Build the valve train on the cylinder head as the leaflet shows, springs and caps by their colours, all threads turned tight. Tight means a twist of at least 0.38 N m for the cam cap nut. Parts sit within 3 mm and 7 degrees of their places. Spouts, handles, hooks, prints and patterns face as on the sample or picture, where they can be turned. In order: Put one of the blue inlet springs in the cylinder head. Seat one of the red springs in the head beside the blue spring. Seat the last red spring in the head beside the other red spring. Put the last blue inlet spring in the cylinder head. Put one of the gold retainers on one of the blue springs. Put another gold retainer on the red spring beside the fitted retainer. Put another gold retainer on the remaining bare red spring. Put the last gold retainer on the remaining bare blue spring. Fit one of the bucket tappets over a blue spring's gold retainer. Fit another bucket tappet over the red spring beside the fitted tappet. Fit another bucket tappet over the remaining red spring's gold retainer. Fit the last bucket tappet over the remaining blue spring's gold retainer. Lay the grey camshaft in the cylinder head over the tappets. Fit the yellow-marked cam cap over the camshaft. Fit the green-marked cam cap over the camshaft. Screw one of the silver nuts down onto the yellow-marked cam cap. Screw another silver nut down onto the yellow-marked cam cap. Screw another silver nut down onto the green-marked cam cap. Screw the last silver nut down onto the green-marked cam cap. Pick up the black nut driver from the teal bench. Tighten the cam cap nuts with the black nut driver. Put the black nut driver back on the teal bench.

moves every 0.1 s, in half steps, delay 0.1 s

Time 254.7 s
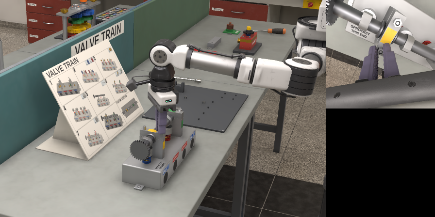C523 R507667596500600500459500591011e595620583

hold
hold
R500500500500500500510
R500500500500500500507
hold
R500500500500502500500
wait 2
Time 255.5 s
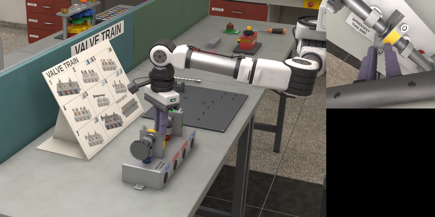C523 R507667596500600499447501585017e595620583

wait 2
R502488501
R503474507
R509462524500498500500
R516462550500496500505e503472502
R524472579500492500500e506474501
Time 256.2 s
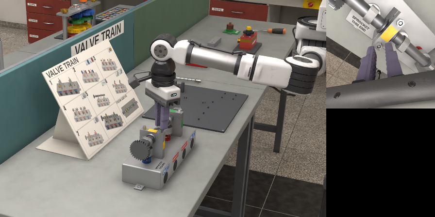C523 R507663598500600499447501585017e595618583

R531486599500484500500e502486501
R534500608501474498500e496496502
R534508605501468498500e493496503
R532512600501464498500e487498506
R531512594503462499500e483496508
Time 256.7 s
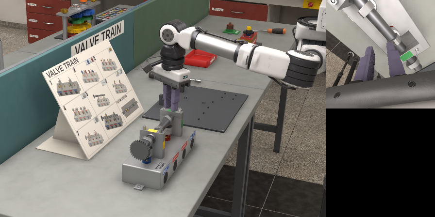C523 R515660622500600499434501575022e595614584

R531516594503460499500e479494511
R529518593500460500500e475490513
R530520592500460500500e468494518
R530520592501460498500e464494520
R530520592501460498500e463490522
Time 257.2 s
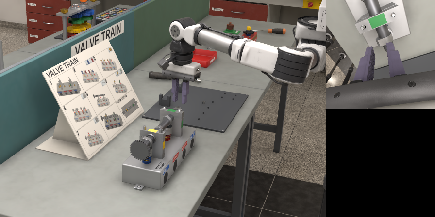C523 R523664647500600499412500547022e589613587

R529522593501460498500e458490526
R530524592500460500500e452496532
R530524592500460500500e450494535
R530526592503462499500e449492541
R530526592501462498500
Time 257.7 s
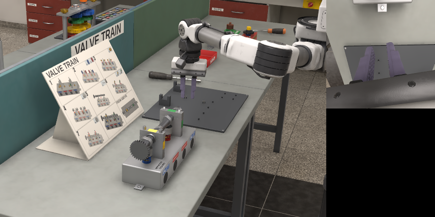C523 R530670670500600499401500514022e578610594

R530526592501460498500
R530528592500460500500
R530530592500460500500e441496565
R530530592500460500500e441496572
R529530593500460500500e442500579
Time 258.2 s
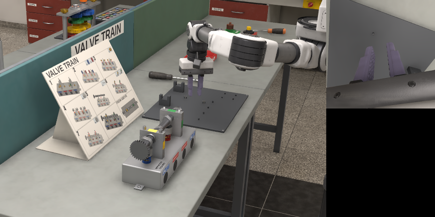C523 R538677694500600499402500479022e563609609

R532534597501464498500e442510582
R532538600501470498500e444514590
R532540600500476500500e448520595
R529540593500484500500e457522593
R528540581500490500500e466524585
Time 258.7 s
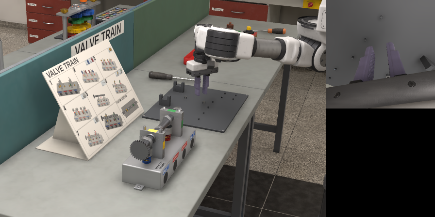C523 R547688722500600499413500450022e546613637

R519534556e478522562
R511524532e488518535
R503512514e495508511
Re499502502
hold
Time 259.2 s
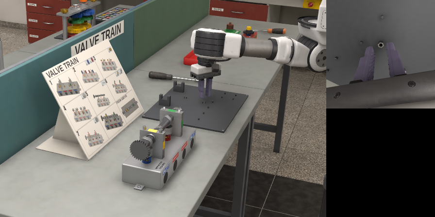C523 R550694733500600500415500448022e543616646

hold
R500514500500496500500
R500528500500492500500
R500532500
R500528500
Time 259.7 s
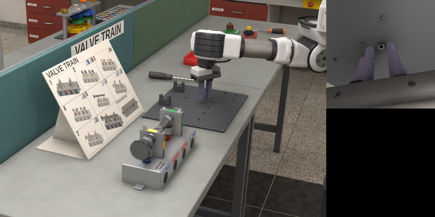C523 R550697733500600500416500445022e543618646

R500516500
hold
hold
R500500500500498500479
hold
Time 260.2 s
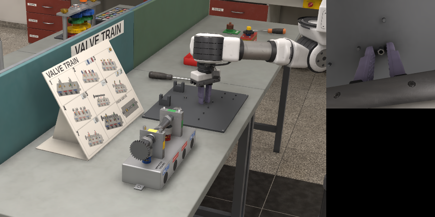C523 R550701733500600500417500445022e542620646

R500500500500500500500
hold
hold
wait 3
R498488499
R497476493e504482490
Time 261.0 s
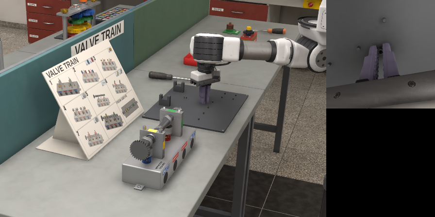C523 R550700733500600500417500444010e542620646

R488464474500498500500e511472471
R478458451500494500500e519468446
R470456430500484500500e528472424
R467458421500472500500e535472416
R467464423500464500500e537474424
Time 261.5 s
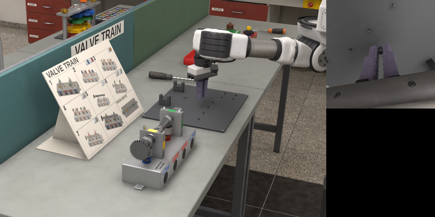C523 R544690720500600500424500435010e548613631

R471470433500462500500e536478438
R473474441498462499500e533482447
R476476443498462499500e532482452
R476476443500460500500e533482457
R476478443500460500500e536484454
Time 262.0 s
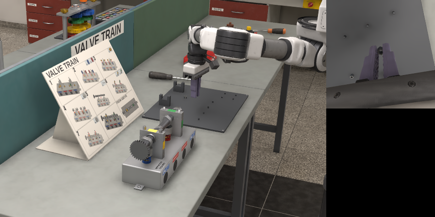C523 R538683705500600500447500415010e555608619

R474478444500462500500e535484458
R475478445500462500500e535484463
R476478443498460499500e535482465
R475478442498460499500e535486465
R474478444500462500500e536486468
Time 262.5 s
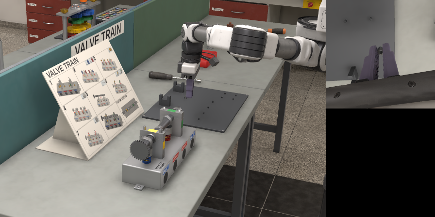C523 R532677690500600500480500402010e564604609

R475480445500462500500e535484470
R476480443500460500500e535484474
R475478442498460499500e534484476
R475480442498462499500e533488478
R476480443500462500500e530494478
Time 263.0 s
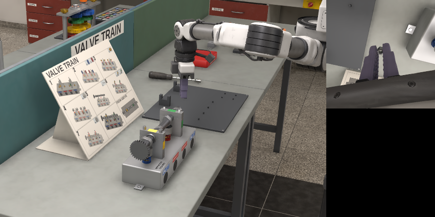C523 R526672675500600500515500401010e573600601

R476480443500462500500e526514474
R475480442500460500500e523520474
R475482442500460500500
R475480442497462501500
R473480437498462499500
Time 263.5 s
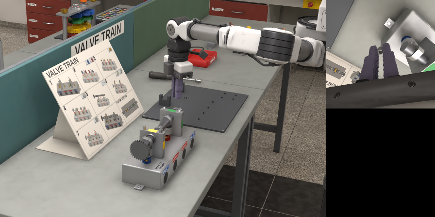C523 R519666660500600501548500413010e581602595

R469478429500464500500
R467478421500470500500e526490488
R467478421499480502500e521488492
R472484438499490502500
R482492461500496500500
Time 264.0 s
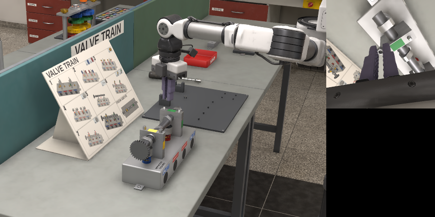C523 R512660641500600500569500428010e586600592

R493498481
hold
R500500500
hold
R499502502
R499512502
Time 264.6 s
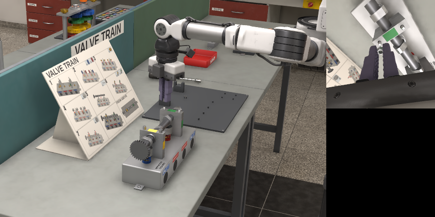C523 R510660638500600500570500428010e587600591

R499520502
R499524502
R499520502
R500518500
R500514500
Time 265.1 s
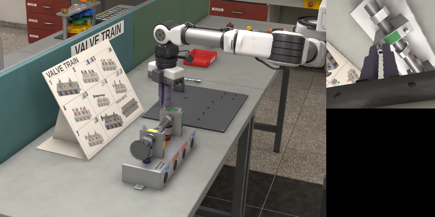C523 R510665638500600500570500428010e586603591

R500510500
hold
hold
R500504500500522500500e500500500
R500504500500546500500
R500504500500574500500
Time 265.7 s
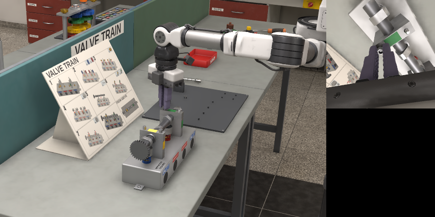C523 R510666638500600500566500425010e586604591

R500504500500594500500e499522494
R500502500500606500500
R499502502501608503500e498520496
R499502502501608503500
R499502502502608501500e498520496
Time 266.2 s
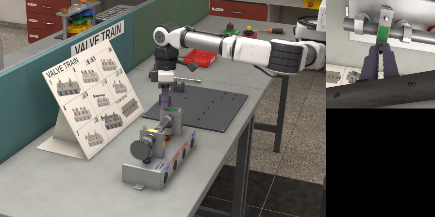C523 R510666638500600500492500400010e586608590

R499502502500610500500
R499502502500610500500e497518498
R501502503502608501500
R501502503502608501500e499518497
R501502503502608501500
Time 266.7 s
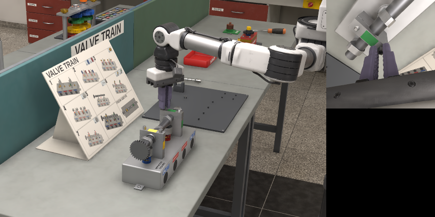C523 R510666638500600500410500457010e585614589

R501502503502610501500e499518497
R501502503502610501500
R501502503502608501500e498514499
R501502503500608500500
R501502503500608500500e497508501
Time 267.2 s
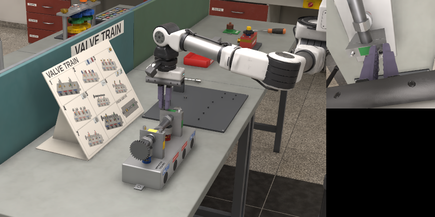C523 R510666638500600500409500541010e584618588

R501502503502610501500
R501502503502610501500e501510498
R501502503502608501500
R501502503500604500500
R502500501500588500500e497510501
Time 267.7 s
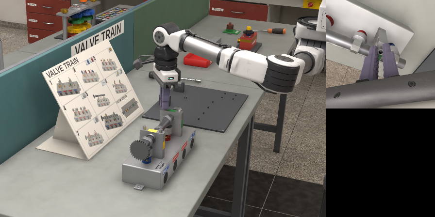C523 R510666638500600500490500600010e584621589

R502500501500566500500
R502500501502536501500
hold
R502500501500502500500
hold
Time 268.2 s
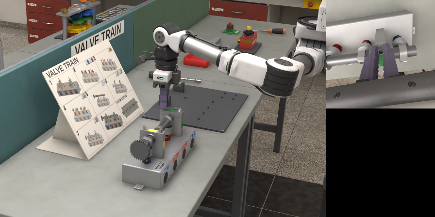C523 R510666638500600500529500596010e584622588

R502500501500500500510
R502500501500500500507
hold
hold
R500500500500496500500
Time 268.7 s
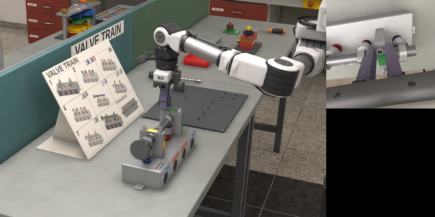C523 R510666638500600500530500596017e584622588

R500500500501478498500
R500500500501454498500e499490502
R500500500500426500500
R500500500500404500500e503488499
R500500500501392498500
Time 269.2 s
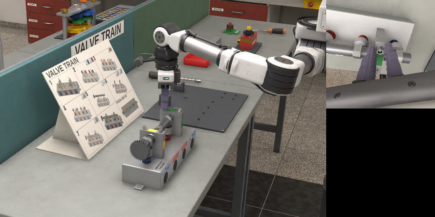C523 R510666638500600500491500600017e584621588

R500500500499390497500e503488499
R500500500499390497500
R500500500500390500500e506484499
R500500500500390500500
R500500500500390500500e501480503
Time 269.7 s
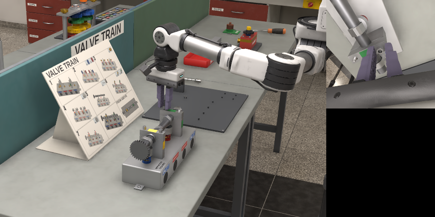C523 R510666638500600500412500548017e584618588

R500500500499390497500
R500500500501390498500e502486501
R500500500500390500500
R501500498500390500500e503478502
R501500498501390498500
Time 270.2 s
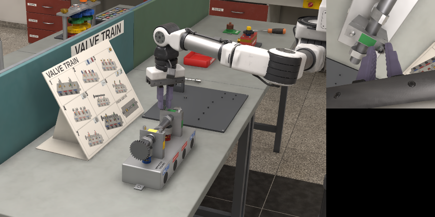C523 R510666638500600500411500453017e585615589

R500500500501390498500
R500500500499392497500e500482504
R500500500499392497500
R500500500500390500500e504472505
R500500500500390500500
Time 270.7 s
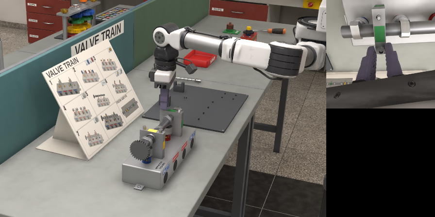C523 R510666638500600500489500401017e585610589

R500500500500390500500
R500500500501390498500e501478506
R500500500501390498500
R500500500501390498500e502470508
R500500500500390500500
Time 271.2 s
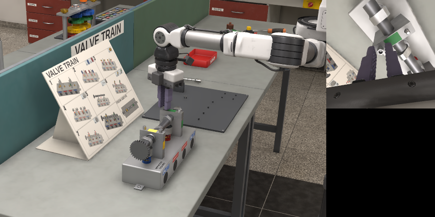C523 R510666638500600500582500443017e586602591

R500500500498394499500e500488504
R502500501501412498500e499510497
R500500500501434498500
R500502500500450500500
R500504500500460500500
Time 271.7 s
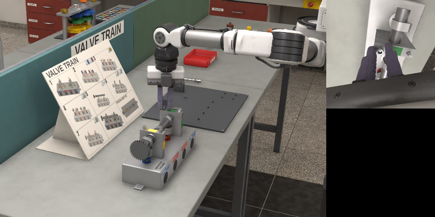C523 R510666638500600500600500508017e587602591

R500504500500476500500
hold
hold
R500500500500500500484
hold
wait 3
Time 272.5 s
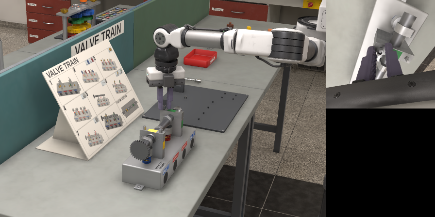C523 R510667638500600500597500522017e587601591

hold
R502500501500504500500
R502500501500522500500
R502500501500548500500
R502500501500578500500e498516496
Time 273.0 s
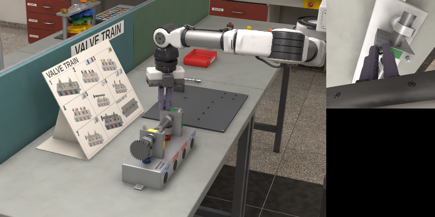C523 R510667638500600500599500512010e586603591

R502500501500600500500
R502500501500612500500e500524493
R502500501502614501500
R502500501502616501500e499522494
R502500501501616503500
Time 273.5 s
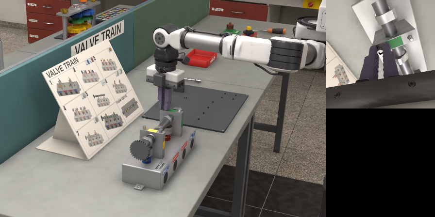C523 R510667638500600500578500437010e586607590

R502500501499616502500e498520496
R502500501500614500500
R501500503500614500500e497518498
R501500503502616501500
R501498503502616501500e499518497
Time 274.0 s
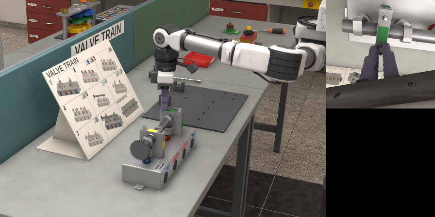C523 R510667638500600500478500402009e585614589

R501498503502616501500
R501498503500616500500e498512499
R501498503502616501500
R501498503502616501500e498514499
R501498503502614501500
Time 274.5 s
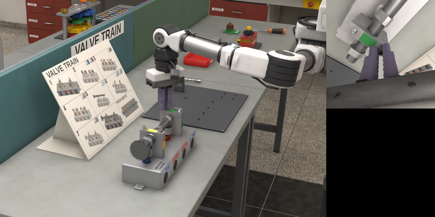C523 R510667638500600500405500468009e584618588

R501498503501614503500e497510501
R501498503501616503500
R501498503501616503500e497510501
R501498503500616500500
R501498503500616500500e497508501
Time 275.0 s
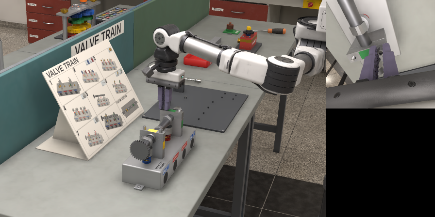C523 R510667638500600500416500555010e584621588

R501498503502616501500
R501498503502616501500e501510498
R501498503501612503500
R501498503499592502500
R501498503500568500500e500502500
